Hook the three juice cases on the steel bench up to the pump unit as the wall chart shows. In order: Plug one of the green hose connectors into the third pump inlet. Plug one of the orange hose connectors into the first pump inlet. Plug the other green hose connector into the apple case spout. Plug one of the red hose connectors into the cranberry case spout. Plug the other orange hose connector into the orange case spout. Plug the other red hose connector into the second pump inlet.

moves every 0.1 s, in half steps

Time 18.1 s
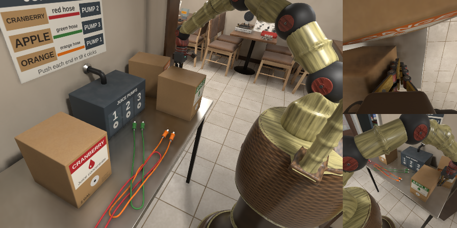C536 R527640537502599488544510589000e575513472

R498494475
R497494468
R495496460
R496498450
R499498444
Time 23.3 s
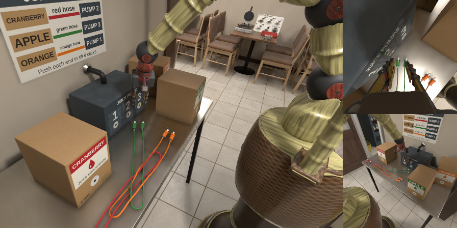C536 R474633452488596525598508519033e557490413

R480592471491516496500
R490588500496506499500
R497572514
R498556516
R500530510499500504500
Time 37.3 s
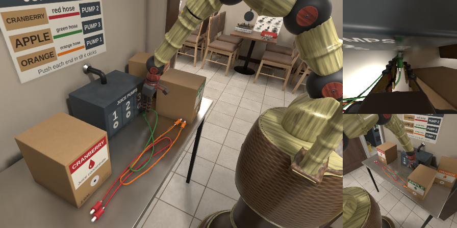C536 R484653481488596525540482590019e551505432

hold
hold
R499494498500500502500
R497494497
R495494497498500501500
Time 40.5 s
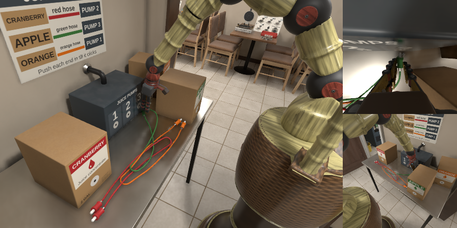C536 R483653480487596524541483590019e551505432

R495494503
R495496503
R495498505
R495496505
R495496505
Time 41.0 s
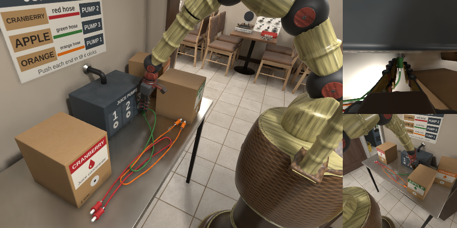C536 R481653481487596524541484590019e550506432

R493496504
R490496508
R487498509
R490496508
R495496505
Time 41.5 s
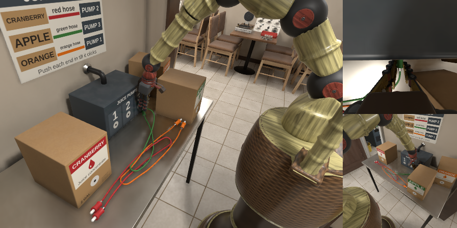C536 R479653482488597523541484590019e549507433

R502496500
hold
hold
hold
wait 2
R499496504
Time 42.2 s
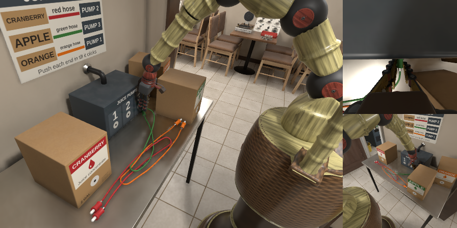C536 R479653482487596523541484590019e549507433

R496496507
R492494508
R487494509
R485494511
R483494512
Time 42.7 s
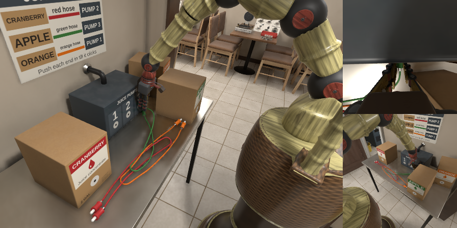C536 R479652482489597523541484590019e549508433

R480494514
R478494515
R475494517
hold
hold
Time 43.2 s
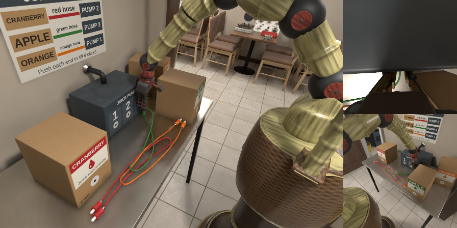C536 R478652482490597522541484590019e548509434

hold
R489494510
R494496507
R499496504
R503496503
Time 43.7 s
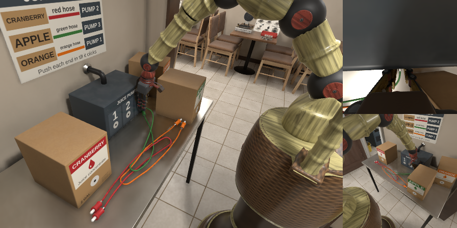C536 R478653482488597523541484590019e548508433

hold
hold
R506496501
R508496500
hold
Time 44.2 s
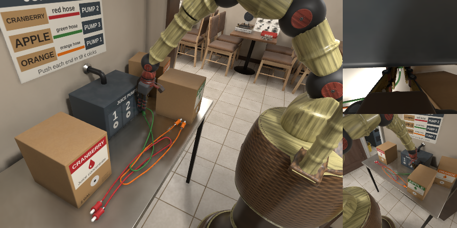C536 R478653482487596523541484590019e549507433

hold
R504494499500500500500
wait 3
R504496499500500500514
hold
hold
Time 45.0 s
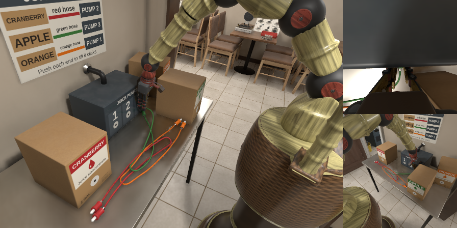C536 R478653482488597523541484590019e549507433

hold
hold
hold
hold
hold
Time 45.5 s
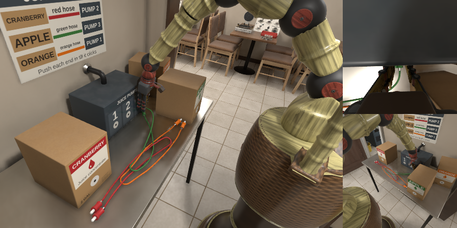C536 R478653482488597523541484590033e549507433

R507484497501502502500
R515454489501504502500
R524444477499512506500
R537472468494534515500
R546508464491552520500
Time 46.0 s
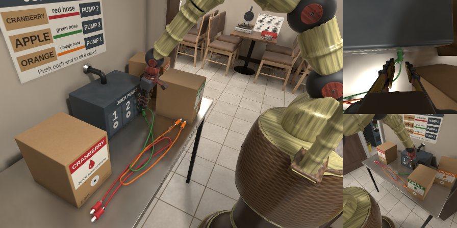C536 R482645478485596524552488585033e554499430

R544518471493562521500
R540508479495566519500
R542500479501568515500
R545496476504568511500
R547494474506570508500
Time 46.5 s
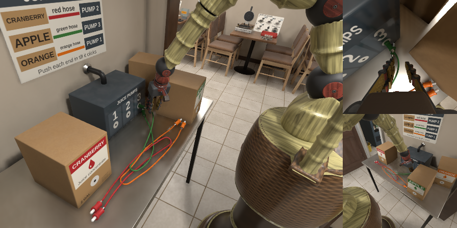C536 R493648472485594531591501541033e561499423

R550496473507570506500
R550496473509570504500
R550498473510568502500
R550498473510570502500
R550498473508568500500
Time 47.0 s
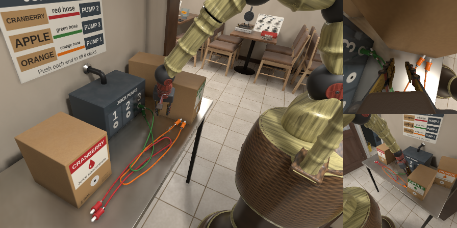C536 R506648464505591542598505479033e563502414

R549496475508566500500
R545496476509562498500
R540498477507554497500
R535506484505542497500
R529520499502528499500
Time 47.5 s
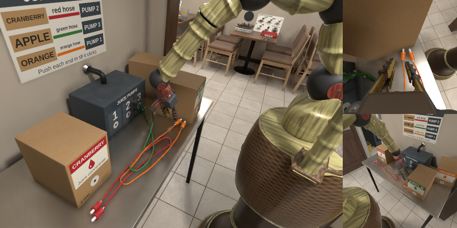C536 R516649458527588539574507434033e560506411

R523526508500514500500
R515514508500506500500
R506500501
hold
hold
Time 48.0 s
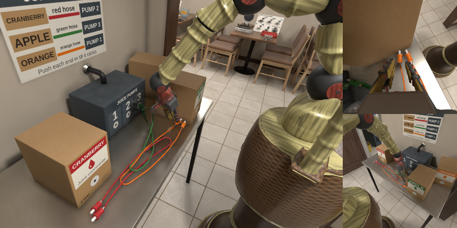C536 R519653459530588538569507428033e559508413

R499508496502498500500
R494518492503498503500
R492524490503498503500
R492520492503498505500
R498520500
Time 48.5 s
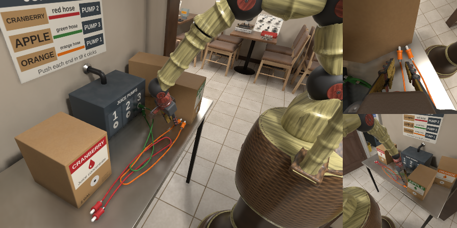C536 R517657457528587540570510430033e557512412

R507520506
R512520511
R510518511
hold
R504500501
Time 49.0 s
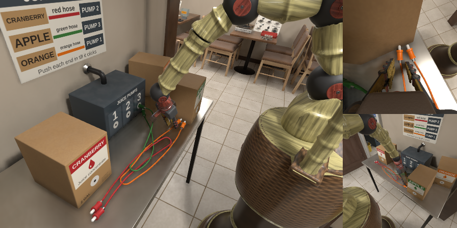C536 R518663459527587540570510430033e556516413

Re503516497
hold
hold
R502498500
R504500501
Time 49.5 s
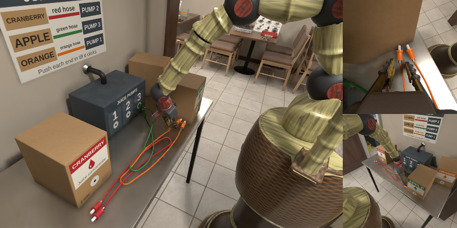C536 R518663459527587540570510430033e556516413

R505504503
R505504503
R505506503
R502496499
hold
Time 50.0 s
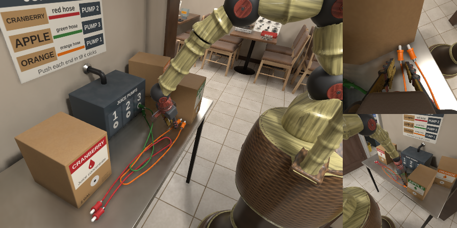C536 R518663460527587540570511430033e556517413

hold
hold
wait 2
R504496499
R504494499500500498500
R511492505
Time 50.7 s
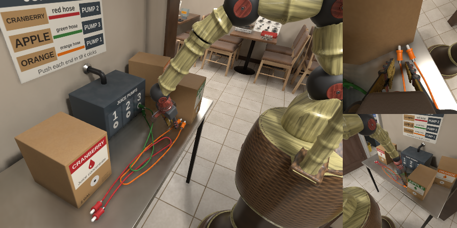C536 R518663460528587540571510430033e556517413

R517494514
R524496520
R523498518
R516500512
R509500506
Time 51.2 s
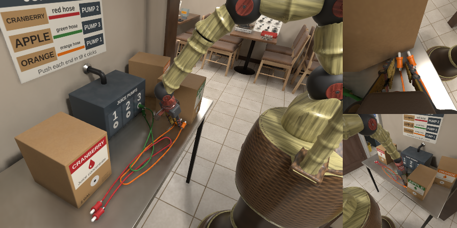C536 R523663464528587540570510430033e558516415

hold
hold
R502498499500500500467
hold
hold
hold
